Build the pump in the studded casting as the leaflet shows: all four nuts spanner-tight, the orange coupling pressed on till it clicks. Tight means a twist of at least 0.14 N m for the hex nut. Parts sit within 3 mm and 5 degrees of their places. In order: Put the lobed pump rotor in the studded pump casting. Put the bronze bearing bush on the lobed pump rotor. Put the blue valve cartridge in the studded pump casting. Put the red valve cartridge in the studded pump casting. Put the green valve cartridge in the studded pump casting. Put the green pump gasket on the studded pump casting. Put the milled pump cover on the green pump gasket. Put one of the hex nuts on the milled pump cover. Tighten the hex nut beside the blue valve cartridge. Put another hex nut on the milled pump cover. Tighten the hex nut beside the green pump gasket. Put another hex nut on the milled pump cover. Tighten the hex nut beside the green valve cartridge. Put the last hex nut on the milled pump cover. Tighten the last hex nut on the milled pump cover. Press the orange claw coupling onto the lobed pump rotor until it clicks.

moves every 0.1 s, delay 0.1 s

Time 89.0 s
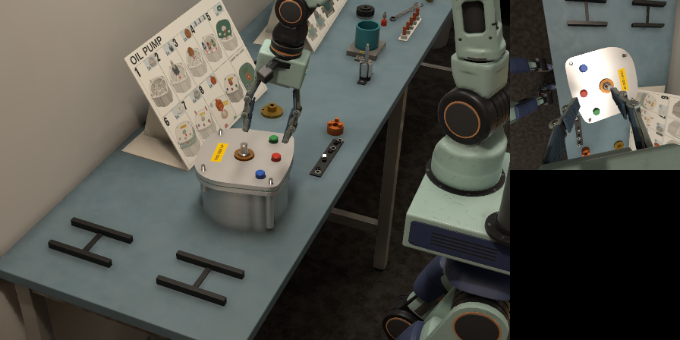C536 R501722592482598503404482522066e581603565

R469494507499500495460
R467497507499500495500
R469501507499500495500e470515522
R474507506499500496500
R477518506499500496500
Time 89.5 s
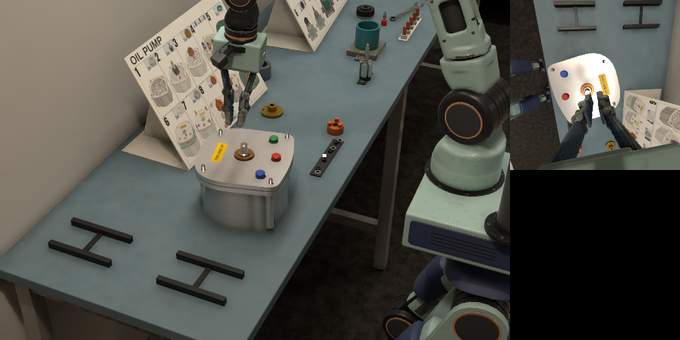C536 R484719595493600501403493522012e565610576

R480528504499500496500
R488529502
R497522501
R501513500
R500509500
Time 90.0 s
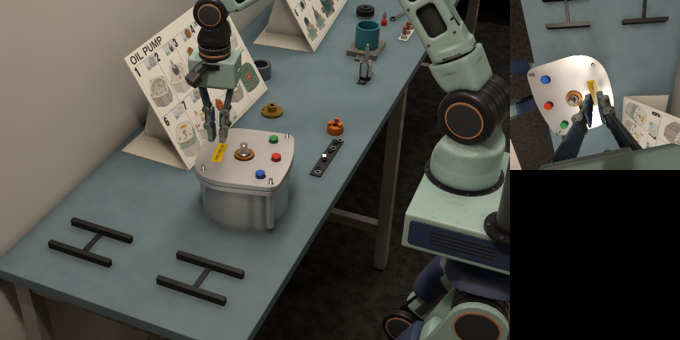C536 R476731597499600500403499523012e552618583

R500507500
R500505500
R500503500
R499503500
hold
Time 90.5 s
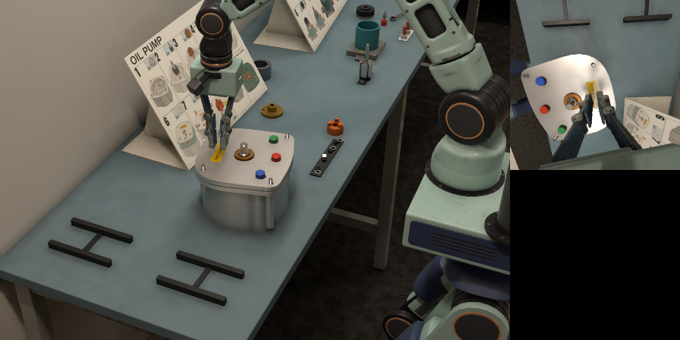C536 R476734597498600500403498523012e551619583

R499501500
R499501500
R499501500
R499502500
R500502500
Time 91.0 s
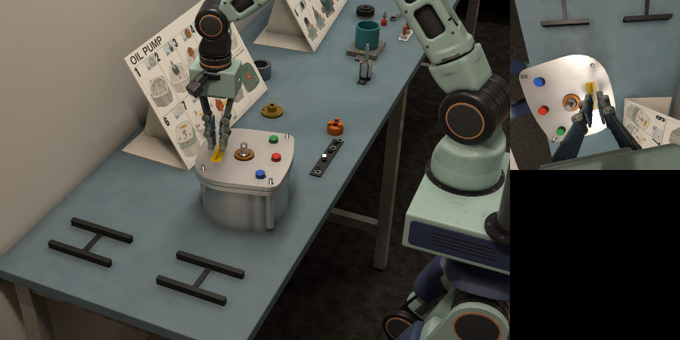C536 R476735597498600500403498523012e551619584

R501502500
hold
hold
hold
R500494500
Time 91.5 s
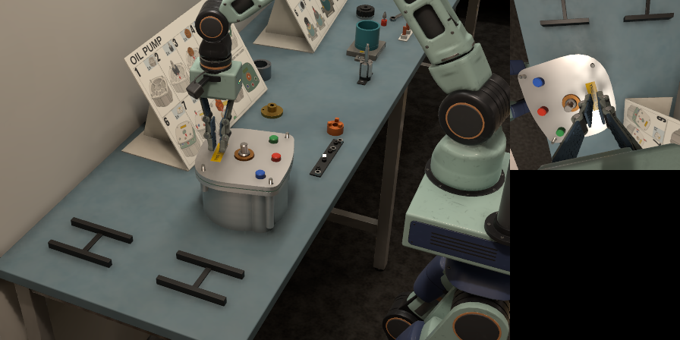C536 R476736597498600500403498523012e550620584

R500486500
R501474501
R505466503500500500512
R518469511
R532479520
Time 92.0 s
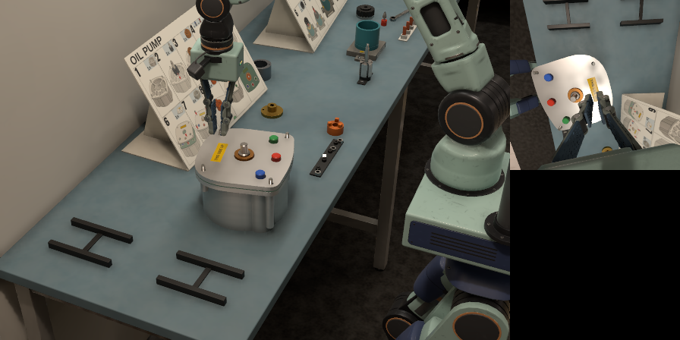C536 R478724598497600500403497522015e555616582

R541496526
R543510527499499499500
R541517526
R541518526
R543519526
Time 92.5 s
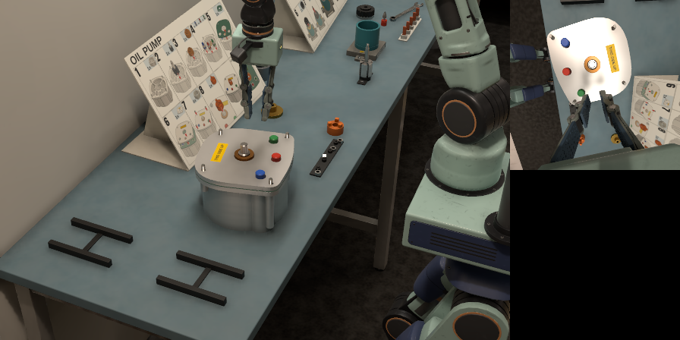C536 R499726612498600499402498522024e568610582

R542519526
R541519526
R541520526
R541524525
R539528524
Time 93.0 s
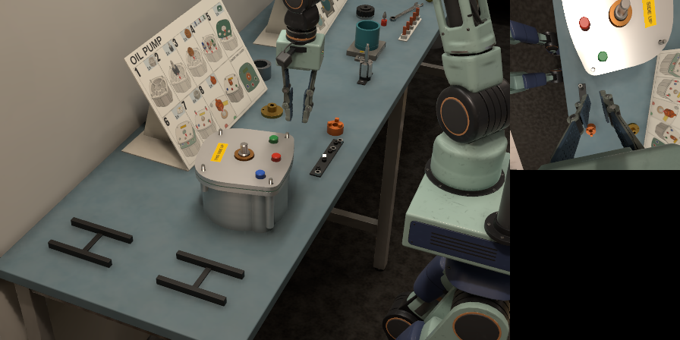C536 R522737627498600499402498522024e575609585

R534534522
R528539518
R518541511
R509539506
R504528502
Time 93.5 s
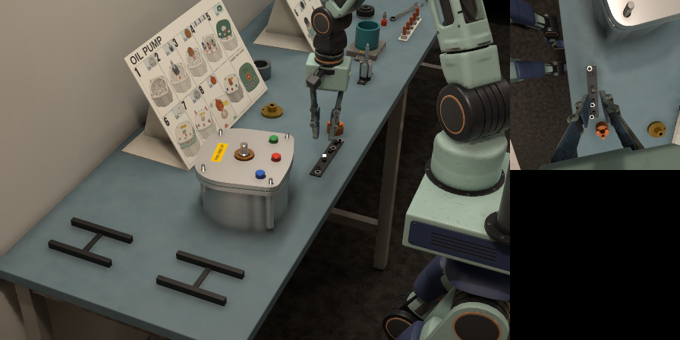C536 R536757636498600499402498522024e575615598

R501518500
R500507500
R500502500
hold
hold
R500505500
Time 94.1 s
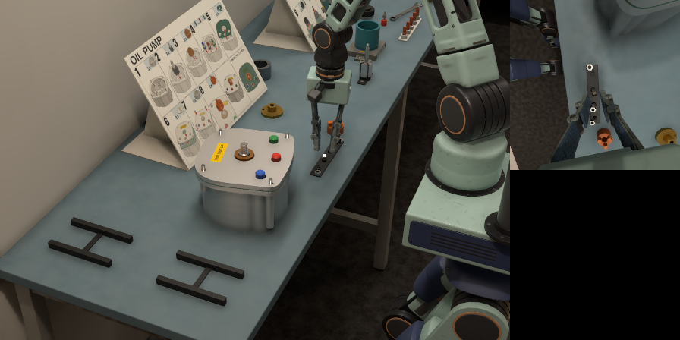C536 R537763636498600500402498522024e572620604

R500510500501499499500
R500511500
R500509500
R501508500
R500507500500500500484
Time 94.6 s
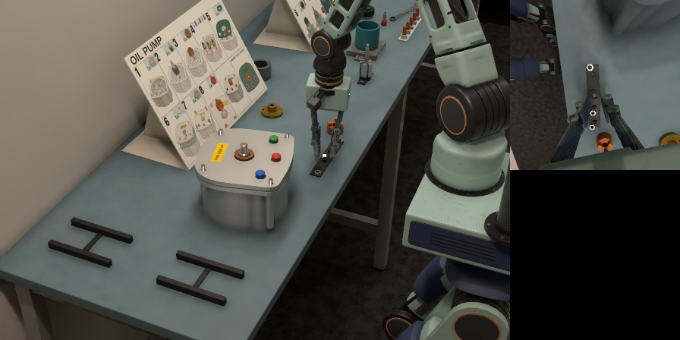C536 R537768636499600500402499521024e569622605

R499505500
hold
R500501500
hold
hold
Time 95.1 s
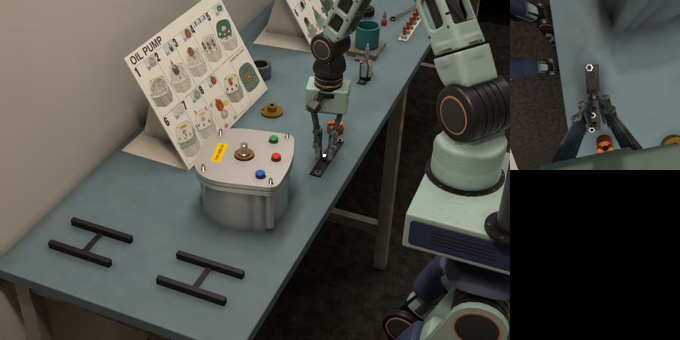C536 R537770637499600500402499521014e568623607

hold
hold
R500494500
R498489501
R486488507503500499500
R474492514506500499500
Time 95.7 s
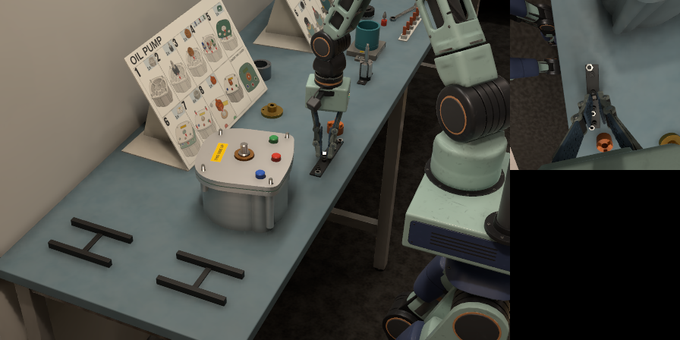C536 R537767637499600500402499521014e569622605

R472498515506500498500
R478503512505499499500
R487508507
R495511503502500500500
R498511501
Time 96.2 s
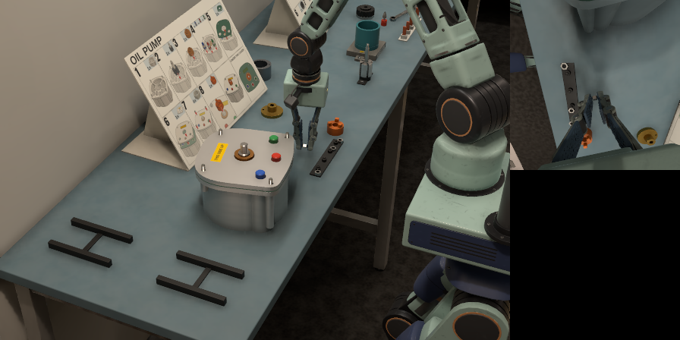C536 R525767643501600508402500520014e560625603

R500509500500500500510
R501506500500500501508
hold
hold
R500499500
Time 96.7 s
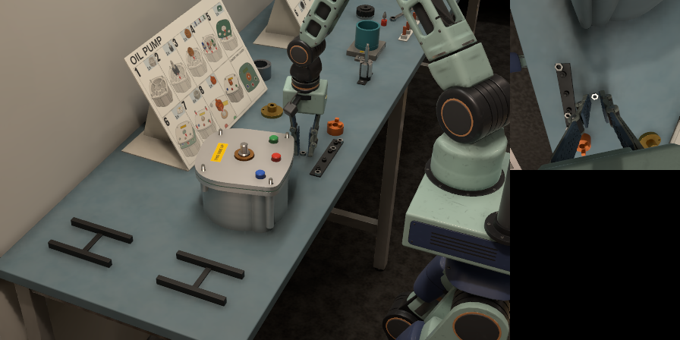C536 R525771643501600509402499520022e558627605

R500494500
R500490500500499500500
R500492500499494500500
R499496501498488499500
R499498501497485499500
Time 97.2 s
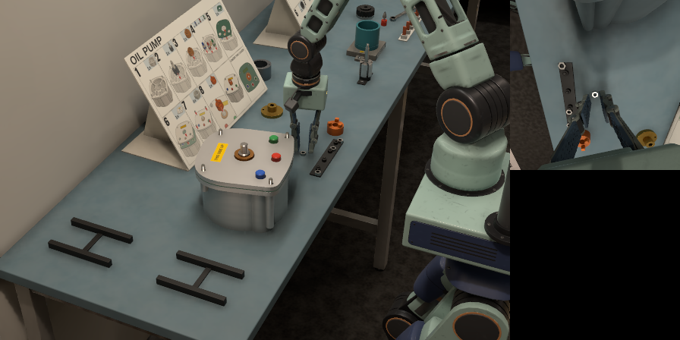C536 R525768643500600509401499517022e560625604

R500498500497483500500
R500497500497482500500
R500498501497482500500
R500498501497484500500e508503508
R500499500497486500500
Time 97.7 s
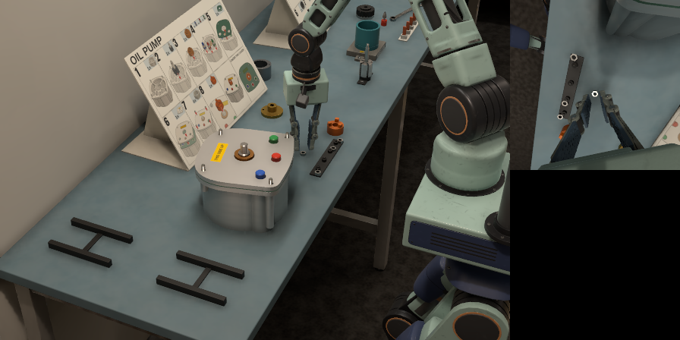C536 R525767643499600504401500485022e566626609

R499499499498490500500
R500500500499494499500
R500500500499497500500
R500500500
hold
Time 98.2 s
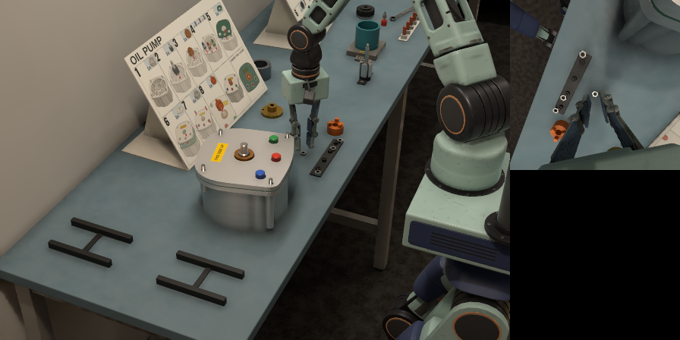C536 R524766643500600500405500469022e568627611

hold
R500503499500499499500
R499505498500497499500
R499508499
R500509500500499500500
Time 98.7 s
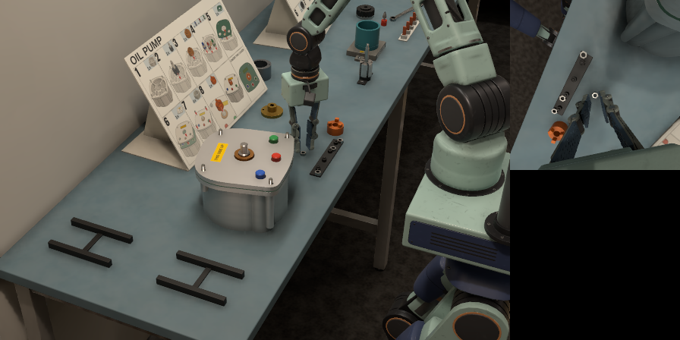C536 R524768643500600500406500466022e567628612

R500508500
R500506500500500500485
R500504500
R500502500
hold
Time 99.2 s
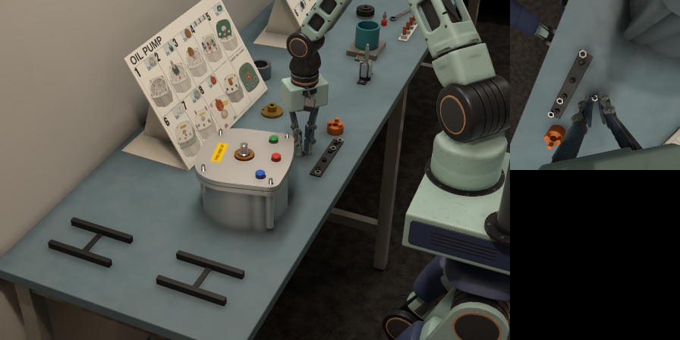C536 R524771643500600500406500466013e566630614

hold
hold
hold
R500495500
R500487500
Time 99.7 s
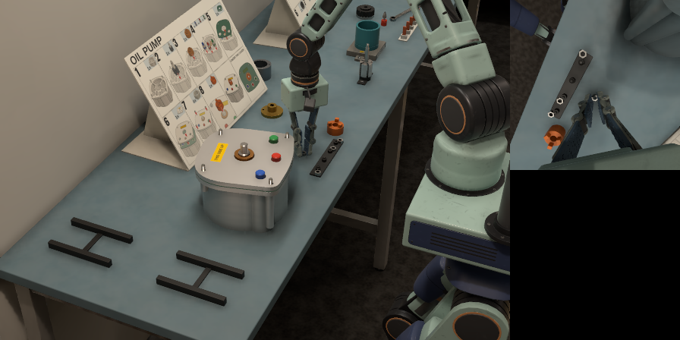C536 R524771643500600500406500466012e566630614

R500474499500498500500
R499464498500496500500
R498456493500493500500
R496452487499491500500
R494455479499489499500
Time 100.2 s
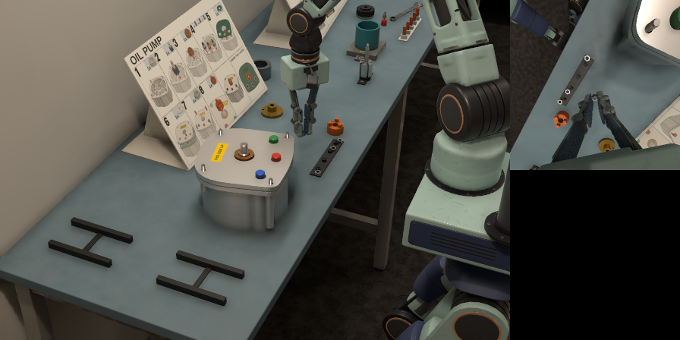C536 R524753640500600501409500459012e572621606

R492459472499486499500
R489464464499483500500
R488469459499481500500
R487475456499481499500
R486479454499483500500
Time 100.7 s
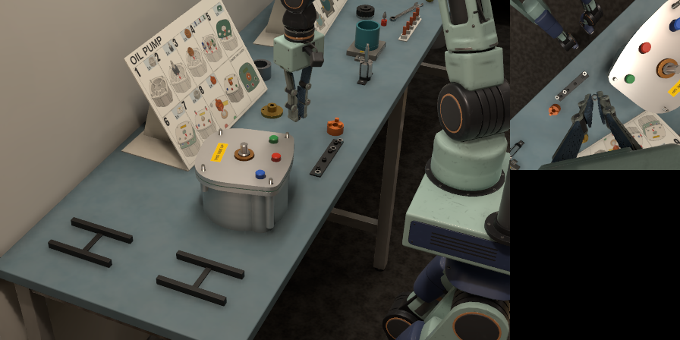C536 R519733622500600500425500434012e579610590

R485483452499484500500
R486485451499484500500
R486486452499484500500
R485486452499484500500
R485488451499483500500
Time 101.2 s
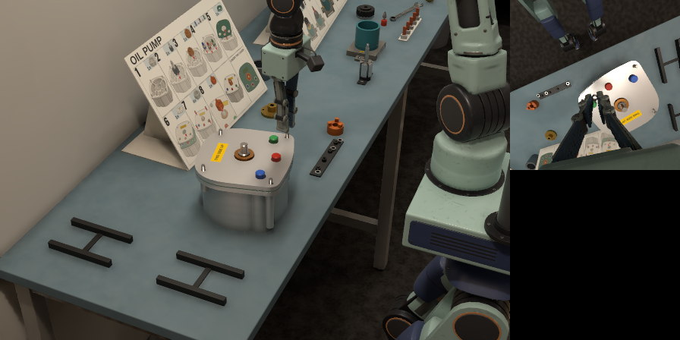C536 R511724596500600500448500414012e581605576

R485491451499483500500
R486500452499481500500
R487512456499481500500
R491524470499485500500
R495530485499491500500
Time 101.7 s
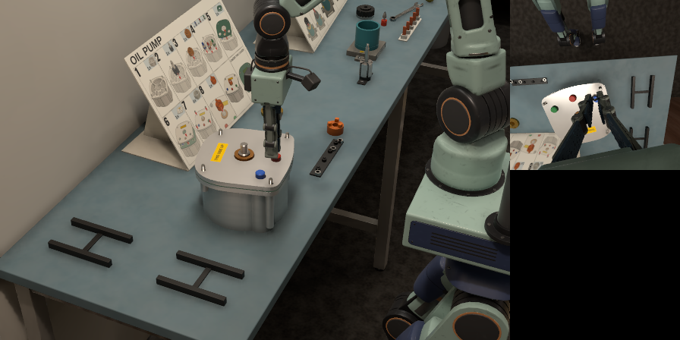C536 R504724571501600500480500402012e577605572

R498524495499496501500
R500516499
R500507500
hold
hold
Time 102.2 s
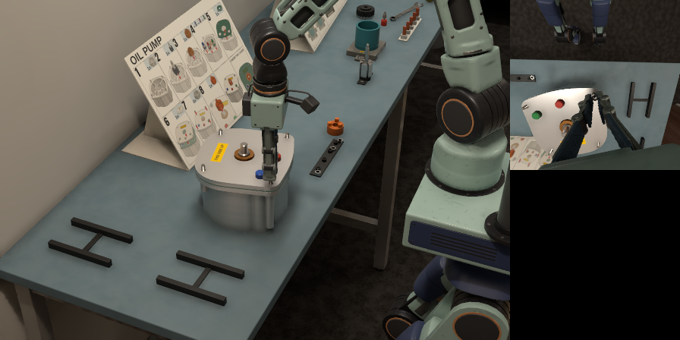C536 R503734569500600500485500401012e570608578

hold
R501502501
R501503501
R500504501
R500505500501500500500
R500506500
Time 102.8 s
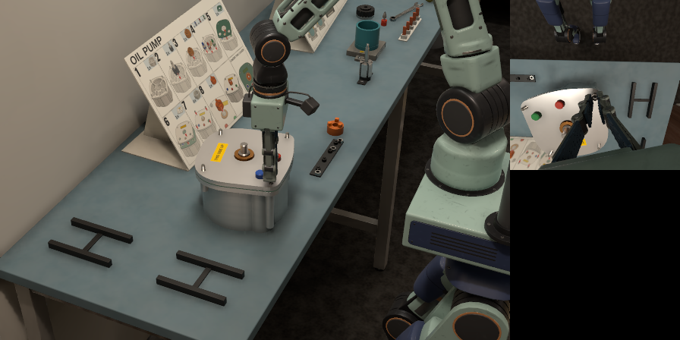C536 R503735570500600500485500401012e570609578

R500506500
R500505500
R501503501500504500500
R501502501500523500500
R501502501500544500500
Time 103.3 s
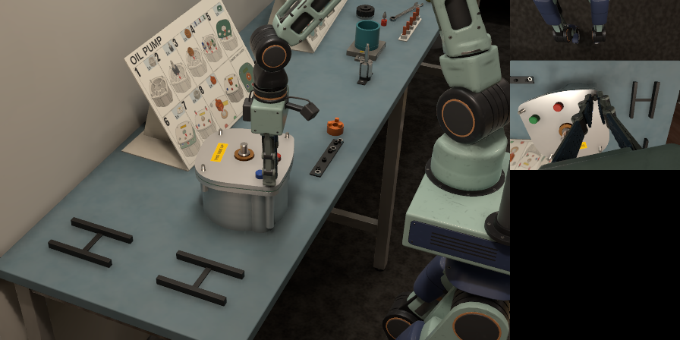C536 R503737570500600500479500402012e568609579

R501502501501554500500
R501502501501557500500
R501502501500556500500
R501502501500558500500
R501502501500556500500
